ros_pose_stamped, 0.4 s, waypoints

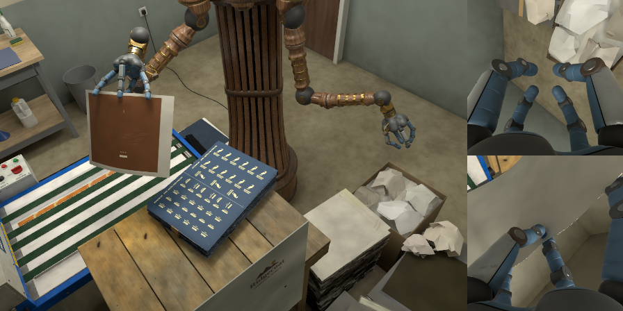R 731 -418 1464, 93 -10 -36, 36 -4 93, 0, tips 0 -14 183, 116 0 176, 0 4 181, -116 0 176. L 386 829 888, 26 50 -82, 36 -84 -40, 42, tips 0 31 179, 30 0 179, 0 -30 179, -32 0 179. Camera 1834 262 2322, -67 -16 -73, -13 99 -10
right_pose: {position: {x: 0.7313, y: -0.4175, z: 1.4638}, orientation: {x: 0.615, y: 0.550, z: 0.378, w: 0.419}}
right_gripper: {position: 0.0000}
right_thumb: {thumb_x: 0.0000, thumb_y: -0.0136, thumb_z: 0.1826}
right_index: {index_x: 0.1162, index_y: 0.0000, index_z: 0.1765}
right_middle: {middle_x: -0.0002, middle_y: 0.0042, middle_z: 0.1811}
right_ring: {ring_x: -0.1162, ring_y: 0.0000, ring_z: 0.1764}
left_pose: {position: {x: 0.3863, y: 0.8286, z: 0.8876}, orientation: {x: -0.944, y: -0.146, z: -0.177, w: 0.238}}
left_gripper: {position: 0.0419}
left_thumb: {thumb_x: 0.0000, thumb_y: 0.0310, thumb_z: 0.1789}
left_index: {index_x: 0.0304, index_y: 0.0000, index_z: 0.1792}
left_middle: {middle_x: 0.0000, middle_y: -0.0304, middle_z: 0.1792}
left_ring: {ring_x: -0.0316, ring_y: 0.0001, ring_z: 0.1793}

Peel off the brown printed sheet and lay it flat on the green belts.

right_pose: {position: {x: 0.6960, y: -0.5329, z: 1.4538}, orientation: {x: 0.667, y: 0.491, z: 0.332, w: 0.452}}
right_gripper: {position: 0.0004}
right_thumb: {thumb_x: 0.0000, thumb_y: 0.0069, thumb_z: 0.1711}
right_index: {index_x: 0.1161, index_y: 0.0000, index_z: 0.1764}
right_middle: {middle_x: 0.0002, middle_y: -0.0183, middle_z: 0.1678}
right_ring: {ring_x: -0.1162, ring_y: 0.0000, ring_z: 0.1763}
left_pose: {position: {x: 0.3862, y: 0.8287, z: 0.8876}, orientation: {x: -0.944, y: -0.143, z: -0.176, w: 0.237}}
left_gripper: {position: 0.0421}
left_thumb: {thumb_x: 0.0000, thumb_y: 0.0311, thumb_z: 0.1787}
left_index: {index_x: 0.0301, index_y: 0.0000, index_z: 0.1792}
left_middle: {middle_x: 0.0000, middle_y: -0.0300, middle_z: 0.1792}
left_ring: {ring_x: -0.0313, ring_y: 0.0000, ring_z: 0.1792}
